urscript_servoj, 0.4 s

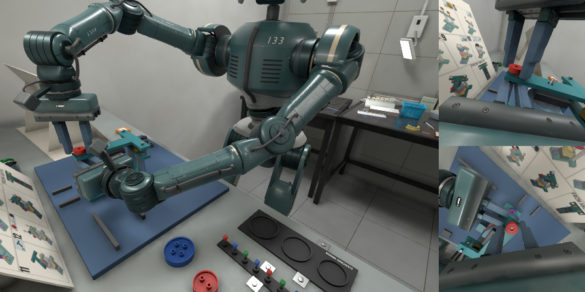R joints 112 20 -129 65 -57 73 167, 584 -182 1001, 0 0 -100, 70 -71 0, 34. L joints 59 -9 -52 29 132 -57 81, 584 -180 963, 4 -100 -5, -100 -4 0, 13. Torso joints 408. Base. Camera 759 342 1249, -72 -52 -46, -60 80 3
servoj([1.9597, 0.3555, -2.2531, 1.1312, -0.9913, 1.2805, 2.9229]) # right
rq_move(177) # right
servoj([1.0268, -0.1484, -0.9017, 0.5077, 2.3004, -0.9872, 1.4085]) # left
rq_move(224) # left
set_torso([0.408])
set_base([0.000, 0.000, 0.0000])

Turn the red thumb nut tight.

servoj([1.9403, 0.3701, -2.2105, 1.1321, -1.0306, 1.2987, 2.6327]) # right
servoj([1.0279, -0.1500, -0.9017, 0.5036, 2.2994, -0.9882, 1.4067]) # left
rq_move(255) # left
set_base([0.000, 0.000, -0.0001])
